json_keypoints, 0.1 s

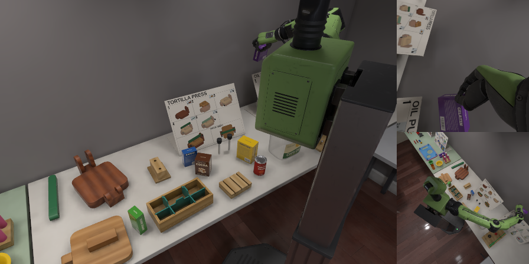R 475 -729 1168, 46 -49 -74, 84 51 18, 6, tips 23 39 122, 22 51 122, -1 68 128, -10 43 56. Base. Camera -113 632 1668, 49 -64 -59, -81 -59 -3
{"arm": {"points": [420.7, -670.2, 1257.0, 464.6, -735.6, 1165.6, 486.1, -722.7, 1170.2], "thumb": [23.3, 39.0, 122.0], "index": [21.6, 50.7, 122.4], "middle": [-0.6, 68.3, 128.3], "ring": [-10.1, 43.2, 56.1]}, "base": [0.0, 0.0, 0.000]}

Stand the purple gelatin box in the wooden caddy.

{"arm": {"points": [430.4, -636.9, 1286.7, 487.1, -691.0, 1195.3, 500.9, -676.7, 1197.6], "thumb": [20.0, 65.8, 108.3], "index": [20.2, 41.0, 117.6], "middle": [4.8, 42.7, 115.4], "ring": [-10.1, 43.3, 56.1]}}
